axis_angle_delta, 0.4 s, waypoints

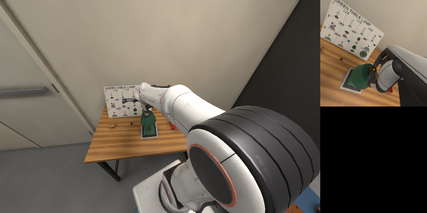R 523 -69 247, 0 1 -100, 87 -50 0, 9, tips 25 45 154, 25 88 156, 9 64 89, -14 60 80, -31 59 72. Camera 13 116 797, 64 -36 -68, -49 -87 0

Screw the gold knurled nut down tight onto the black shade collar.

position: -0.2 0.2 -0.1; rotation: 0.00 0.02 -1.00 33.1; gripper: 0.0; thumb: 0.1 0.5 -0.2; index: 0.1 -0.6 -0.3; middle: 0.0 0.0 0.0; ring: 0.0 0.0 0.0; little: 0.1 0.0 0.1
